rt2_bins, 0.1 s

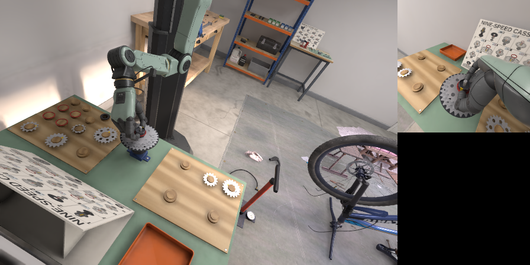R 440 -312 125, 26 36 -90, 83 -56 2, 19, tips 22 29 129, 23 83 130, 8 53 82, -13 49 73. Base. Camera 900 -448 637, -55 48 -68, 43 87 26

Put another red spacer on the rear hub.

0 128 128 127 131 125 128 217 128 128 128 128 128 128 128 128 128 128 128 128 128 128 128
